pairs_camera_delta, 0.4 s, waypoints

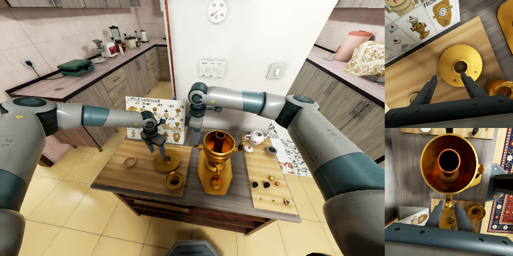R 24 58 673, 0 73 68, -23 66 -71, 36. L -207 153 777, 0 73 68, 88 32 -34, 74. Camera 1514, 0 -73 -68

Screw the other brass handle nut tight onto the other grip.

R: position x=+0 y=-9 z=-9 rotation rx=-0.1 ry=+0.1 rz=+0.1 | L: position x=+7 y=-2 z=-3 rotation rx=+0.0 ry=-0.1 rz=+0.0
